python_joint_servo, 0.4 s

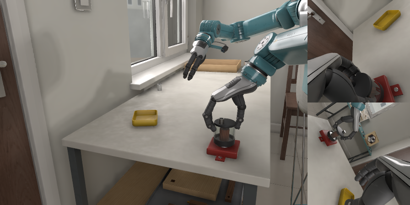R joints 68 58 -61 118 71 -44 -23, 528 -156 156, 41 8 -91, 28 94 21, 44, tips 15 17 124, 21 77 125, 4 77 125. L joints 94 41 -104 127 36 -78 94, 473 127 78, -1 -1 -100, -100 4 0, 49, tips 16 -14 124, 21 -79 125, 4 -78 125. Torso joints 228. Base. Camera 659 758 350, 1 -95 -30, -100 1 -4
right.servo_j([1.185, 1.017, -1.069, 2.063, 1.244, -0.769, -0.397])
right.gripper.move(0.044)
right.move_thumb(0.015, 0.017, 0.124)
right.move_index(0.021, 0.077, 0.125)
right.move_middle(0.004, 0.077, 0.125)
left.servo_j([1.637, 0.717, -1.813, 2.211, 0.635, -1.358, 1.633])
left.gripper.move(0.049)
left.move_thumb(0.016, -0.014, 0.124)
left.move_index(0.021, -0.079, 0.125)
left.move_middle(0.004, -0.078, 0.125)
torso.move(0.228)
base.move(0.000, 0.000, 0.000)

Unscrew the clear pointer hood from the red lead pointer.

right.servo_j([1.185, 1.017, -1.069, 2.063, 1.243, -0.769, -0.396])
right.move_middle(0.004, 0.076, 0.125)
left.servo_j([1.582, 0.569, -1.750, 2.149, 0.693, -1.695, 2.002])
left.gripper.move(0.034)
left.move_thumb(0.016, -0.041, 0.118)
left.move_index(0.020, -0.060, 0.122)
left.move_middle(0.004, -0.067, 0.123)
